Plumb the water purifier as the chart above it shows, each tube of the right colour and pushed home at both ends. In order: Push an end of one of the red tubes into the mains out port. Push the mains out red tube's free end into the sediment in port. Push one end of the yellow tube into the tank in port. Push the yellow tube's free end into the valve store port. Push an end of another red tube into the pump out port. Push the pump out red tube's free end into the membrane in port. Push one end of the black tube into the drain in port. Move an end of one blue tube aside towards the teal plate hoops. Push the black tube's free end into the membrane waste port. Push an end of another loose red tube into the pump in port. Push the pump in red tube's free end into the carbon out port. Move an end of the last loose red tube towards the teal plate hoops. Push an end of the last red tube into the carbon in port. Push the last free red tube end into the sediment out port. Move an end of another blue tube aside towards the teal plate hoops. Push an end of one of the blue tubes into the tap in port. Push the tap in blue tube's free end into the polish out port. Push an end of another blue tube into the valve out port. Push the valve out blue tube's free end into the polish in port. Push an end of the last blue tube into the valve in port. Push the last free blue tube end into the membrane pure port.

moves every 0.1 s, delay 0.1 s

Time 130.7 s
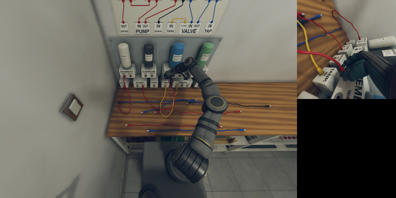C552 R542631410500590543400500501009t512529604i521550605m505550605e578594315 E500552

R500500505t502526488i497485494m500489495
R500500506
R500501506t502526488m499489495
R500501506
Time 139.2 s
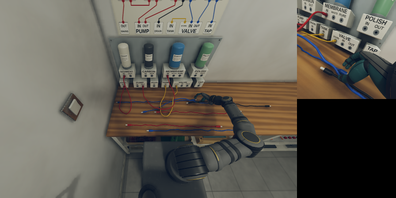C552 R604666380451587512489480597027t512520604i520559605m505559605e605610279 E500552

hold
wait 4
R490505499500499500500t501504500i500498500m500498500
R482510498t501514497i500494499m500493498
R475515497500498500500t501505499i500498499m500497499
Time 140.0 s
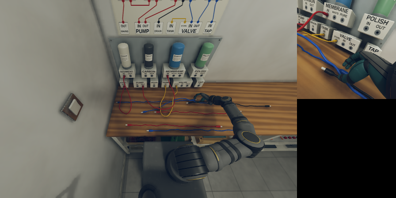C552 R602667380451587512488480597024t513521604i520558605m505558605e605610279 E500552

R475516497t500498500i501500500m500500501
R482517498i500502501m500502501
R491515499500499500500i500501501
R497510500
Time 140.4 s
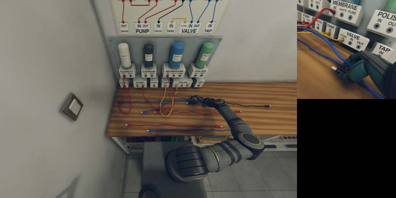C552 R594673379451587511487480597021t513523604i520557605m505556605e606611277 E500552

hold
Rt499499501
hold
Rt498498501
Rt499500501i500496500m500497500
Rt499503501i500494500m500495500
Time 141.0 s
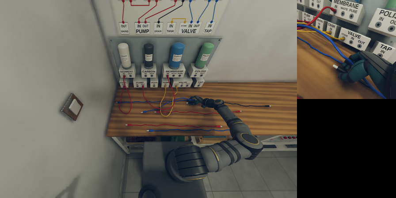C552 R594674379451587511486480597020t514524604i520557606m505556605e606612278 E500552

Ri500494500m500495500
Rt499504500i500494500m500495500
Rt498505500i500494500m500495500
Rt499505499i500497499m500498499
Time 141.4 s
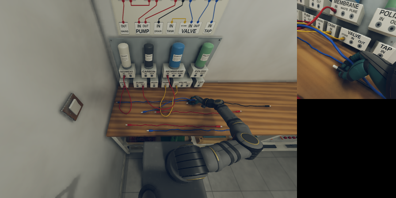C552 R594674379451587511486480597012t514527605i520551606m505552606e606612278 E500552

Rt499513495i499494497m500495497
Rt501521491i498491495m499491495
Rt501522491i498490496m499490495
Ri498489496
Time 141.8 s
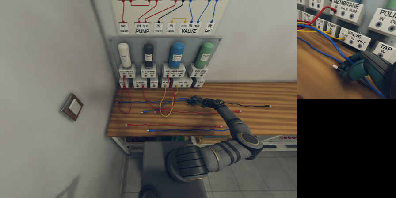C552 R594674379451587511486480597009t515529604i520549605m505551605e606612278 E500552

hold
hold
R498491501500501500500
R494479502499502500500
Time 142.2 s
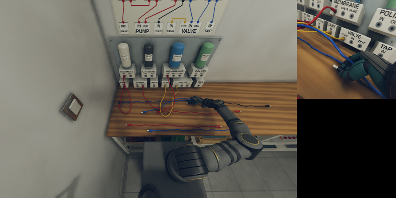C552 R594674379451587511486480597008t515529604i521549605m505550605e606613278 E500552

R486463503499508501500t500517493i498491497m500491496
R479453504498514501500t500514495i498493498m500493497
R473447505498518501500t501515494i498492497
R470445505498520501500t501518493i498491497m500491496
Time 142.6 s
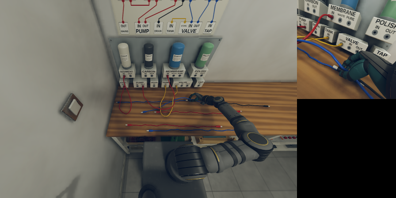C552 R590662379452586514495481598008t514529604i520549605m505551605e606602275 E500552

R469444506498520502500t501521492i498490496m499490495
R469444505498521502500t501522491i498489496m499489495
R468446506498521502500
R467449506497521501500
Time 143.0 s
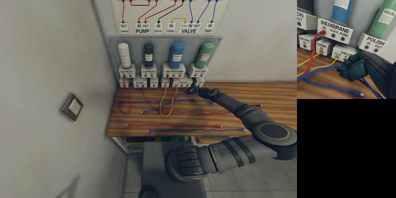C552 R579642382455586524521484596008t513529604i520548605m505551605e597574274 E500552

R465456506497521501500
R465465506498521501500
R472477504499517501500
R482485503500511501500
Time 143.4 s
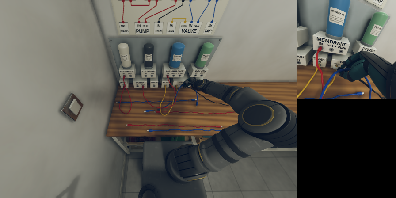C552 R566625384462586532547488588008t512529604i521548605m505551605e570551276 E500552

R488493502500507501500
R490496502499506501500
R489496502499506500500
R489496501499506500500
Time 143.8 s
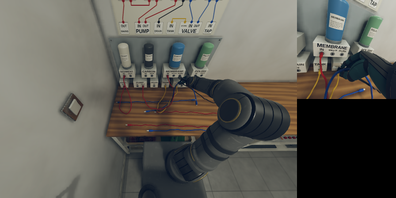C552 R560622385465586537557489581008t512529604i521547605m505551606e556547278 E500552

R489494501500506500500
R489496501500506500500
R489497501500506500500
R490498501500506501500
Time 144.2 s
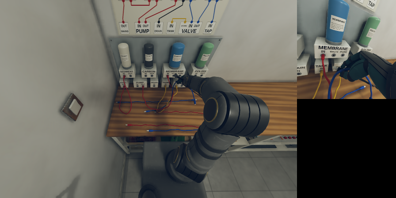C552 R556620385467586539564490576008t512529604i521547605m505551606e546545278 E500552

R491498501499506501500
R491498502499506501500
R491498502500505500500
R490498502500505500500
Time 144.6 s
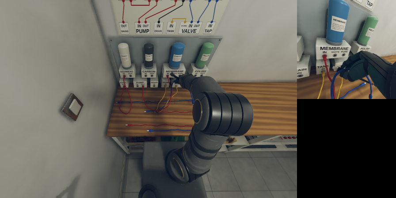C552 R552619385469586541569491572008t512529604i521547605m505551606e540545278 E500552

R490499502500506500500
R482499503499510501500e476503502
R470499505500516502500e465507502
R460498506500520502500e457511503
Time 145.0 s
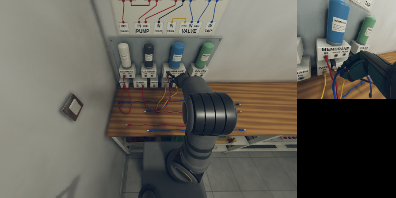C552 R548619386472586543575492566008t512529604i521547605m505551606e533546278 E500552

R455498506500522502500
R455498505500522503500
R456500505499522503500
R456500505499522503500
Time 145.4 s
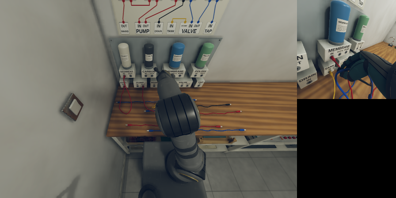C552 R533619388482585549590494543008t512529604i521547605m505551606e517551280 E500552

R456501506499522503500
R458509506499521503500
R463521507499520503500
R477538507499514502500
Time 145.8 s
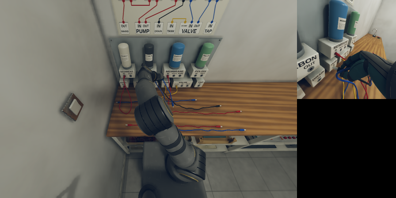C552 R517619390493585552599498516008t512529604i521547605m505551606e505560285 E500552

R494551507500507501500
R507559507
R512560507
R511556510
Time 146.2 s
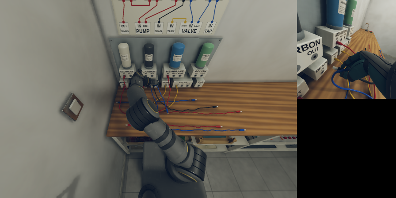C552 R512636393499585552600499503008t512529604i521547605m505551606e498572292 E500552

R509548514
R506536519
R504526522
R502518522
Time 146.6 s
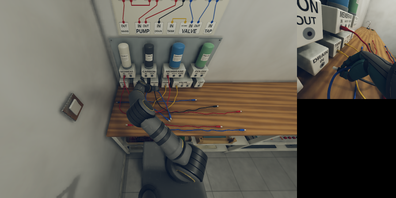C552 R515655398499585552600500503008t512529604i521547605m505551606e496583300 E500552

R501513521t503518494i498492497m500490496
R501508515t502516495i498493498m500491497
R501503508m500491496
hold
